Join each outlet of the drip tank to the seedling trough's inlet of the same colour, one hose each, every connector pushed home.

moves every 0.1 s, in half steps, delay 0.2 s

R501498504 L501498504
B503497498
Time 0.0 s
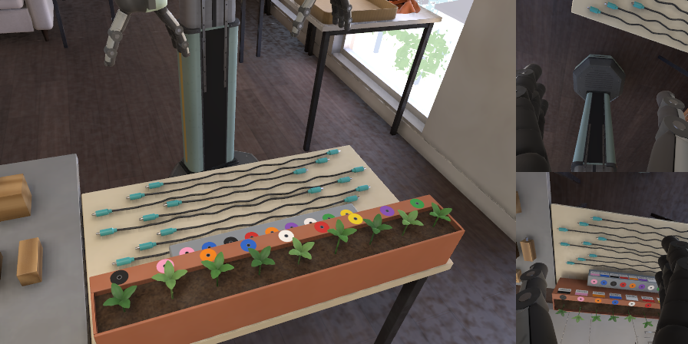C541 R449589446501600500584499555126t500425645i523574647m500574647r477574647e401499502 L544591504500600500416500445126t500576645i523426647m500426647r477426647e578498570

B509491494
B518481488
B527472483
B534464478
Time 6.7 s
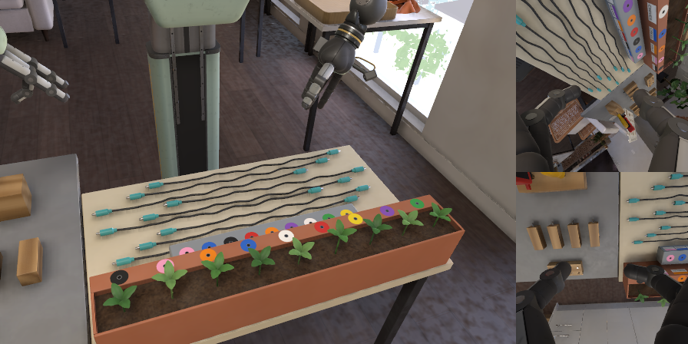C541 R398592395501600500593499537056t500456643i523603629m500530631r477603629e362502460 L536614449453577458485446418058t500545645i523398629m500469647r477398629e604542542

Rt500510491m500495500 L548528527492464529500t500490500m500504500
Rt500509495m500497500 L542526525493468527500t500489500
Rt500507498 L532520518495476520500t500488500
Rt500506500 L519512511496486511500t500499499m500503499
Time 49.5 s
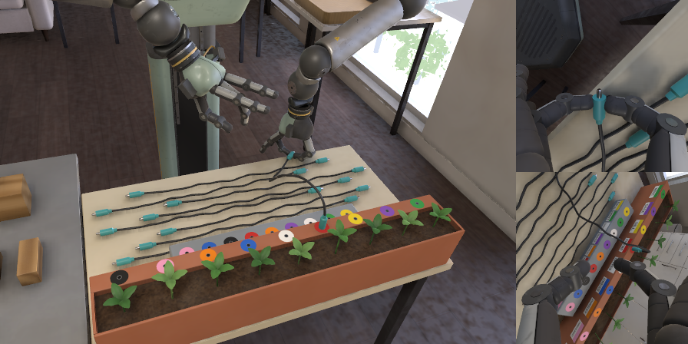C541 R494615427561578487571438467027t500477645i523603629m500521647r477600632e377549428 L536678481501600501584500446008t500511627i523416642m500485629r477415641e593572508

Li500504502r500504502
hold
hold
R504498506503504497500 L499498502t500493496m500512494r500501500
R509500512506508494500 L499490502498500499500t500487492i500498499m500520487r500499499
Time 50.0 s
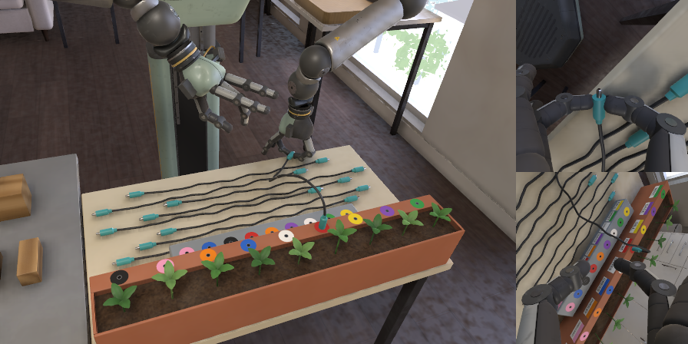C541 R494615427561578487571438467027t500477645i523603629m500521647r477600632e377549428 L536678481501600501584500446008t500511627i523421645m500485629r477420644e593572508

R514502520512514489500 L501476496492506497500t500485490i500499499m500524484r500500499
R520502526517520487500 L503462491485512495500t500484490m500525484r500501500
R527502531521526482500 L505452485473518493500i500501500m500525483
R530504534524528481500 L507446481463522489500r500501501
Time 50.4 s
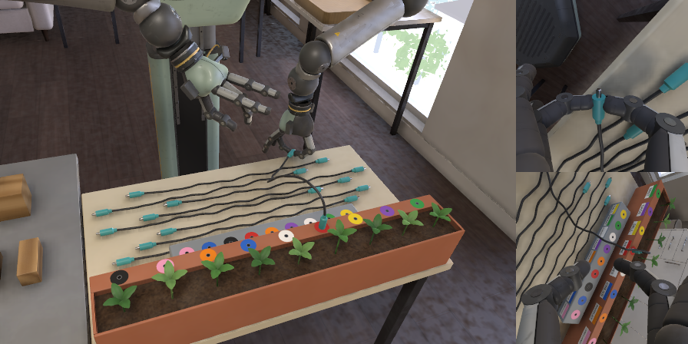C541 R497616430565575487563437454027t500477645i523603629m500521647r477600632e377552428 L536674480503600495582495443007t500509627i523421644m500485629r477421644e594570509

R532504537526528481500 L507450479462526487500
R532504537526528480500 L509458475460528486500
R530504534524528481500 L509468475460526488500
R529504533522526480500e522528493 L505472479462526489500e533514588
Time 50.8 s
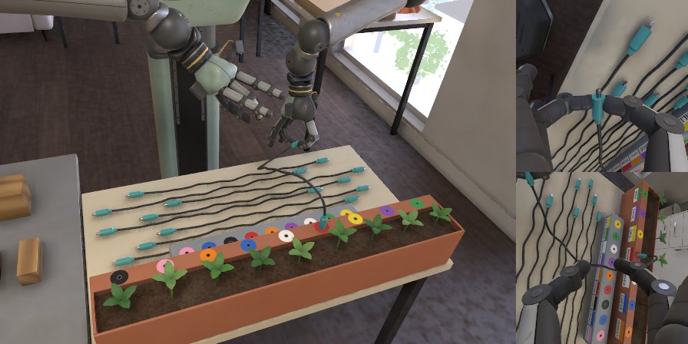C541 R503617437571569487545440433027t500477645i523603629m500521647r477600632e380556427 L538664475508595471570474434007t500509627i523422645m500485629r477422645e597566514

R525502530519522483500 L506476483467522491500e531514600
R517502523515518488500 L503482486473518493500e524514602
R516502521512516489500 L501484485477516494500e517520601
R515502518512514489500 L503484486477516494500e508522596
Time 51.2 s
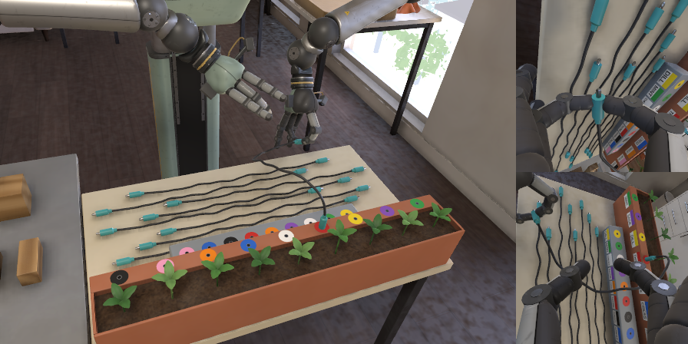C541 R510617443577562483524448418027t500477645i523603629m500521647r477600632e384562425 L540658470508584446556451432006t500509627i523422645m500485629r477422645e603569530

R514502520515514488500 L505482485475516493500e502528590
R516502521513516488500 L508480484475516493500e497528569
R518502521513518488500 L508480484473516493500e495528551
R521502524517520487500 L510478478467520492500e493524538
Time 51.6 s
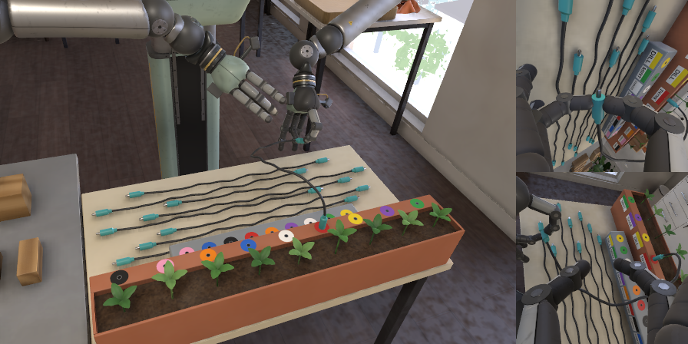C541 R513618446579558481510456411027t500477645i523603629m500521647r477600632e387567425 L541655467506574433545438435006t500509627i523422645m500485629r477422645e604573550

R525504530521524482500 L511476474461524490500
R530504534524528481500 L512472472458528487500
R530504534524528481500e537580515 L512472472456528487500
R534506529522526480500e526600528 L511474474456528487500
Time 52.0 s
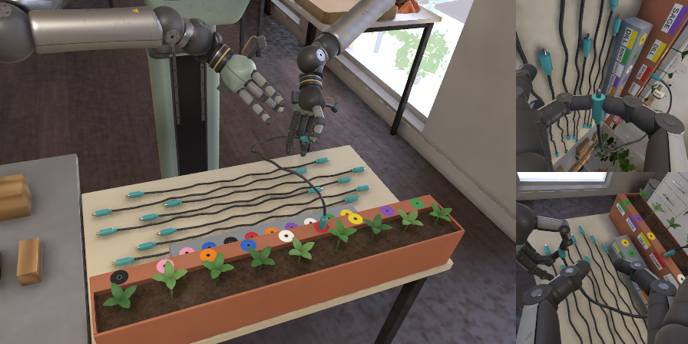C541 R520619453582551474487472405027t500477645i523603629m500521647r477600632e396577425 L543649460497553415527419448006t500509627i523422645m500485629r477422645e603578560

R533514520521522484500e522600535 L509474474458528487500
R533522508515518486500e521584537 L508472471458528487500
R539532497512516489500e522570533 L511472470458528487500
R539534486510512491500e526542524 L510474472460528488500
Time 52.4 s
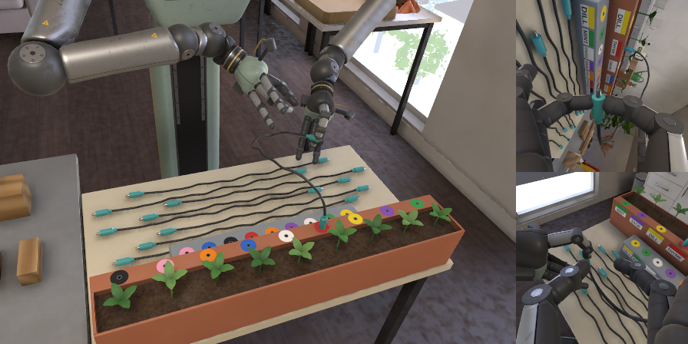C541 R528623457582547467469489406027t500477645i523603629m500521647r477600632e402598432 L546643454482525405509404473006t500509627i523422645m500485629r477422645e603579561

R535532485507508492500e526520511 L509474474462526489500
R528528487504506495500 L508478477467522491500
R520518492503504497500 L503484484477516492500
R510508497 L501490492487508495500
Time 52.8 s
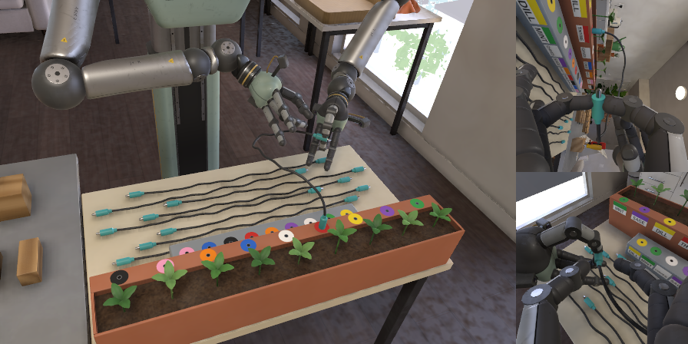C541 R535630454582545464462496408027t500477645i523603629m500521647r477600632e406604435 L548638449466503406498400497006t500509627i523422645m500485629r477422645e603580558

R502502501
L496496501498500499500
hold
L497498501
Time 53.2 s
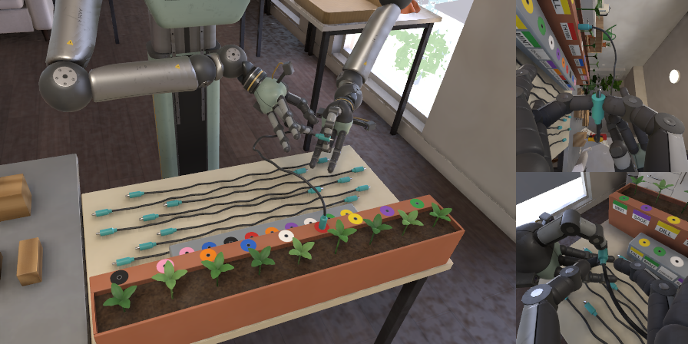C541 R537632453582545464461497408027t500477645i523603629m500521647r477600632e409605436 L549637447461497408496400505006t500509627i523422645m500485629r477422645e602582555

hold
R496498501
R494498500
hold
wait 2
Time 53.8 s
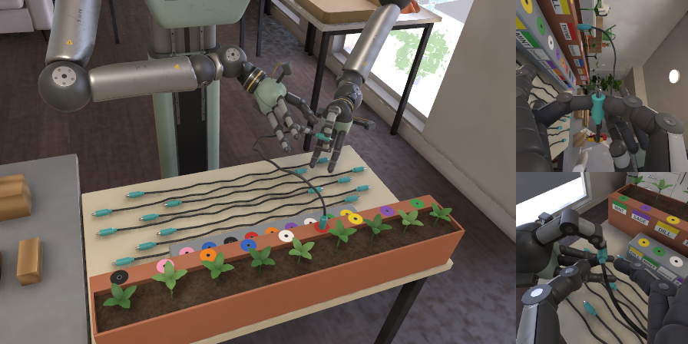C541 R537632453582545464461497408027t500477645i523603629m500521647r477600632e408605436 L549637447461496408496400506006t500509627i523422645m500485629r477422645e602582555

R508504496502502501500e507516511
R518512491503504503500e515534524
R523518489502504505500e521534524
R523516489501504504500e520528522
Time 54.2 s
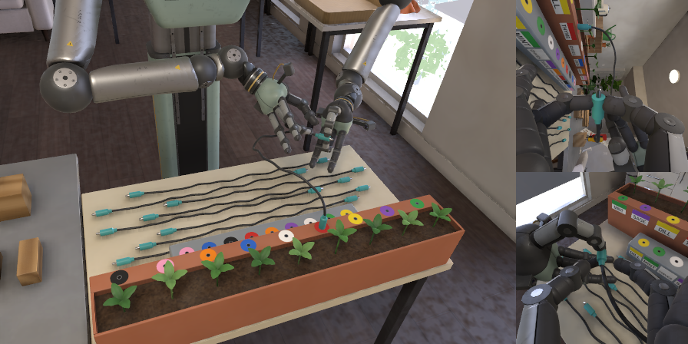C541 R539633452581546463460498409027t500477645i523603629m500521647r477600632e410609438 L549637447461497408496400506006t500509627i523422645m500485629r477422645e602582555

R516512491501502503500e514526522
R510508495e507520517 L496498501
R503504497e504510508
Re503504503
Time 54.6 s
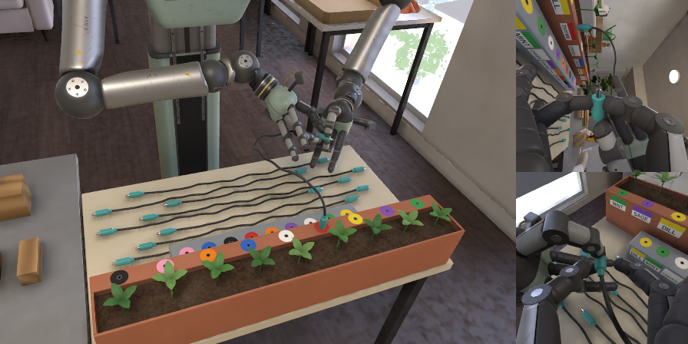C541 R543636450579548462458497409027t500477645i523603629m500521647r477600632e412613442 L549637447462497408496400506006t500509627i523422645m500485629r477422645e602582555

R497498501
hold
hold
hold
Rt500504500m500496500r500503497
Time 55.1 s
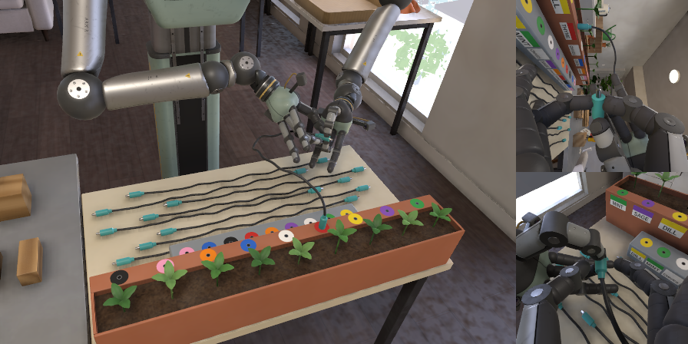C541 R544636450579548462458497409027t500477645i523603629m500521647r477600632e413614443 L548637447461497408496400506006t500509627i523422645m500485629r477422645e602582555

R496498501t500505500m500495500
Rt500505500m500495500
Rt500505500m500495500
Rt500505500m500495500
Rt500505500m500495500
Rt500501500m500495500
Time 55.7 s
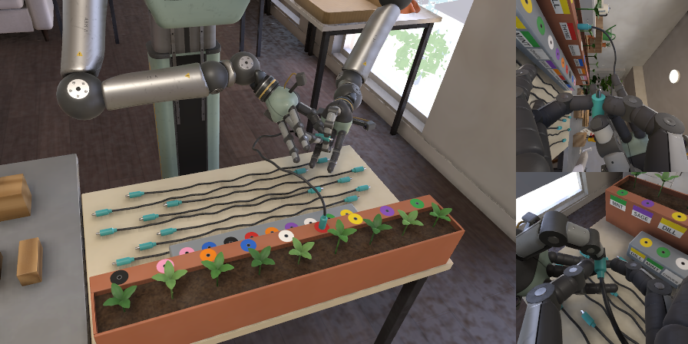C541 R544636450579548462458497409016t500482645i523603629m500516647r477599632e412614443 L548637447461497408496400506006t500509627i523422645m500485629r477422645e602582555

Rt500499500m500494500
Rt500505498m500494497r500503497
Rt500512495i500497503m500487493r500501499
Rt500518493i500494505m500480489r500498502 L497498501
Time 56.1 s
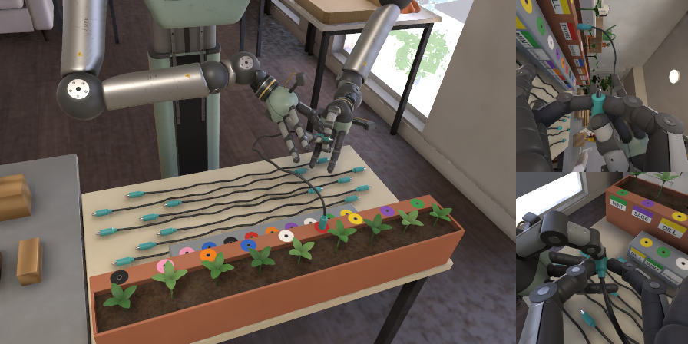C541 R544636450579548462458497409011t500483646i523603629m500512647r477599632e412614443 L548637447462497408495400506006t500509627i523422645m500485629r477422645e602582555

Rt500518492i500493506m500478488r500495504
Ri500494505m500478489r500494504
Rt500516493i500494505r500494504
Ri500494505r500495504
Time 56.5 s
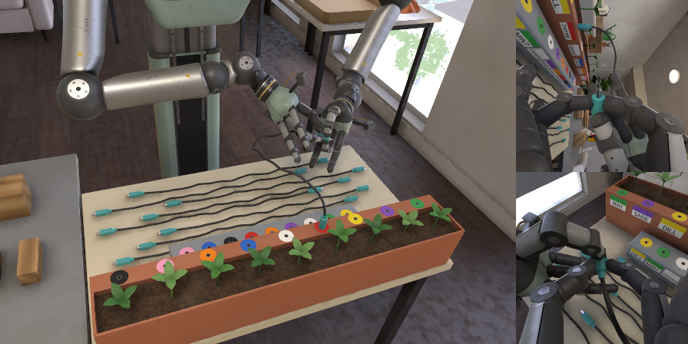C541 R544636450579548462458497409008t500486645i523597634m500511646r477595636e413614443 L548637447461497408496400506006t500509627i523422645m500485629r477422645e602582555

Ri500494504r500493504
hold
Rt500523488m500468480r500497502 Lt500492496m500514493
Rt500529483i500496502m500461472r500496502 Lt500500499m500501500
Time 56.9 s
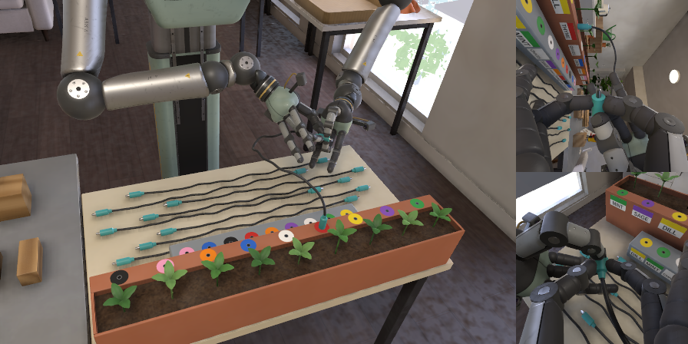C541 R544636450579548462458497409008t500486645i523590639m500511646r477587641e413614443 L548637447462497408496400506006t500509627i523422645m500485629r477422645e602582555

Ri500495503m500460472r500496502 Lt500501500m500501500
Ri500495503m500459471r500497501 Lm500500499
Ri500495503r500497501 Lt500500499m500500499
Rr500497501 Lt500501499m500500499
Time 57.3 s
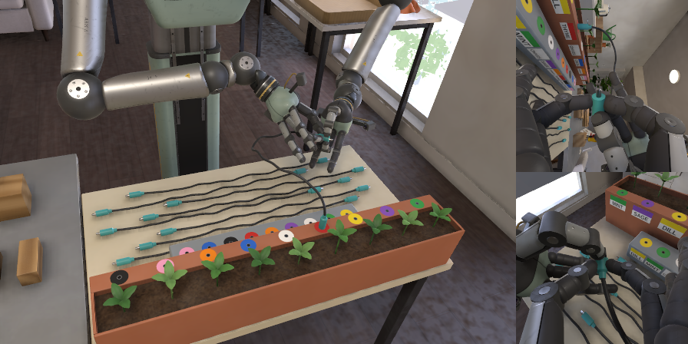C541 R544636450579548462458497409006t500487644i523587641m500511646r477583643e413614443 L548637447462497408496400506010t500511628i523422645m500483630r477422645e602582555

Ri500498501r500496502 Lt500505499i500498499m500496499r500498499
Lt500511500i500488494m500494500r500488493
Lt500511501i500483490m500494501r500486492
Lt500507501i500484490m500498501r500486492
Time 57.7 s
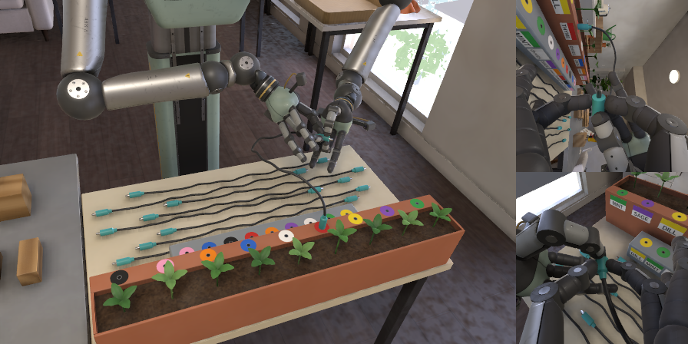C541 R544636450579548462458497409006t500487644i523582644m500511646r477580644e412614443 L548637447462497408496400506013t500513628i523421645m500482629r477422645e602582555

Li500487491m500501501r500488492
Li500491493m500503501r500490493
Ri500499500 Lt500500501i500494495r500492493
L499498502
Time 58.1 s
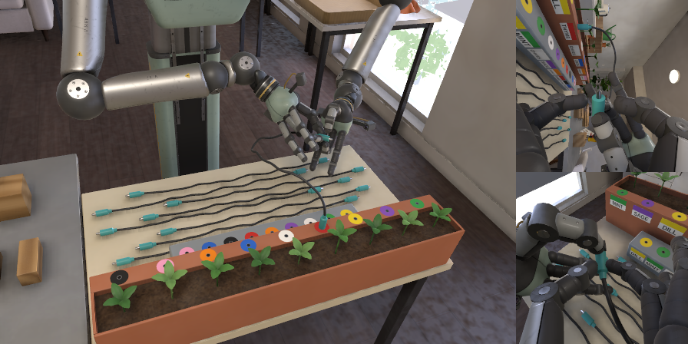C541 R544636450579548462458497409006t500487644i523582644m500511646r477578645e412614443 L548637447461497408496400506026t500522628i523404634m500478630r477406636e602582555

L504498506r500498498
Ri500497501 L512498508
R497498503 L524500517r500498498
R494498504 L539500527r500496496
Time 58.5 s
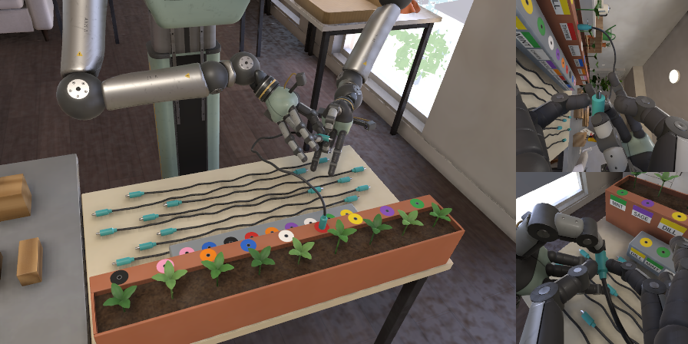C541 R544636450579548462458497409006t500487644i523581644m500511646r477578645e412614443 L549637447461497408496400506024t500522629i523401632m500480631r477401633e602582556

R490498503497498501500 L555498536
R484498503495496502500 L568498547r500496496
R479496499489488507500 L569496550502500501500
R475494493483478513500 L561492545508500503500
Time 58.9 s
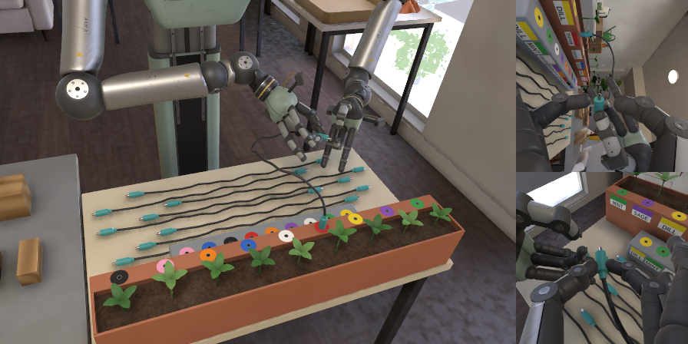C541 R542636450579548462459496409006t500487644i523578645m500511646r477578645e411614442 L560637454462497408496400506024t500522629i523401632m500480631r477401633e603577563

R473492486477472517500e474470478 L542484532518500509500
R472492484474466520500e479458469 L517476519530498513500
R472492482471464522500e483454469 L497466508539498516500r500496496
R472492484471466522500e489454471 L485462501545498518500
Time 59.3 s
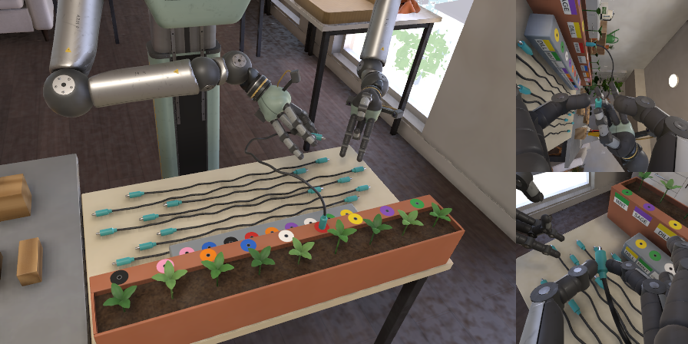C541 R538635448580551469477479405006t500487644i523578645m500511646r477578645e405608438 L572635462462504408500400496024t500522629i523401632m500480631r477402633e602567575

R474490484471466522500e494448470 L481462500545498518500
R474490482472464524500 L481462500546498518500r500496496
R475490481471464524500 L482460498549500517500r500494494
R474492482471466522500 L482462498547500517500
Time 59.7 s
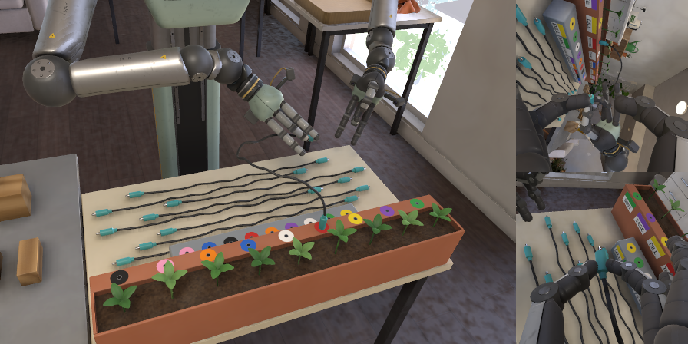C541 R533634445579557477502459409006t500487644i523578645m500511646r477578645e403600433 L569629463462524411513406469024t500522629i523401632m500480631r477402633e599559584

R474492484473464522500 L482464498545498516500
R474490484472464524500 L484466498543498515500r500496496
R474490482471466524500 L485472499535498515500
R476490483471466522500 L489482500526498511500
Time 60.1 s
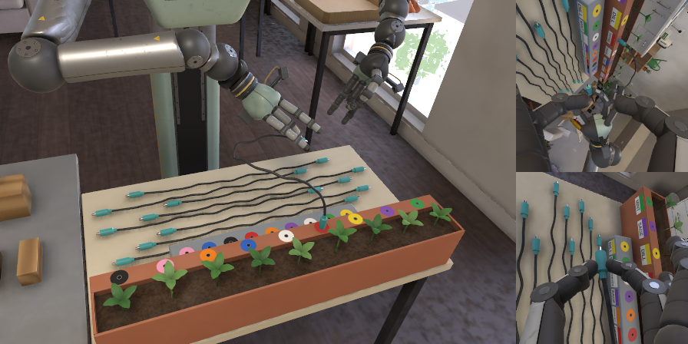C541 R527632441573567485538442428006t500487644i523578645m500511646r477578645e402587427 L565620462457550425528428436024t500522629i523401632m500480631r477401632e598555587

R479492488477472517500 L494488500515500505500
hold
R496498501 Lr500496496
Re503490497 L495498502
